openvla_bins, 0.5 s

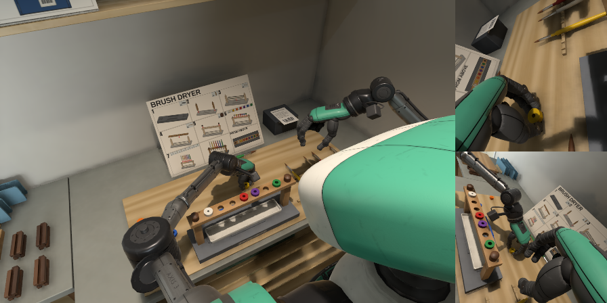R 245 -24 781, -17 80 57, -93 -32 17, 33, tips 15 23 124, 24 71 125, 6 71 125, -10 40 66, -21 39 60. L 65 118 971, 5 74 67, -57 57 -59, 19, tips 15 -30 126, 24 -64 126, 7 -63 127, -10 -40 66, -21 -39 60. Base. Camera 763, -5 -75 -66

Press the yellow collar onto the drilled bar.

128 128 128 128 128 128 88 128 128 128 128 128 128 128 128 128 128 128 128 128 128 128 114 108 75 126 127 126 4 129 116 124 127 133 126 127 133 126 128 128 124 129 128 124 128 128 128
